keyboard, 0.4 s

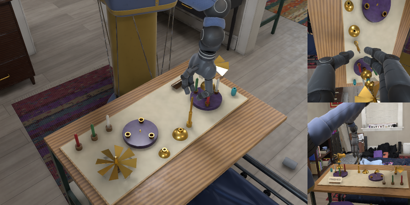R 163 800 896, -12 99 4, -64 -11 76, 27, tips 0 -25 176, 15 24 178, -15 24 178. Base. Camera 1800, 0 69 72, 100 0 0

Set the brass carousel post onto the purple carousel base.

> f70 w1 x6 thumb 0 4 -1 index 0 -3 0 middle 0 -3 0
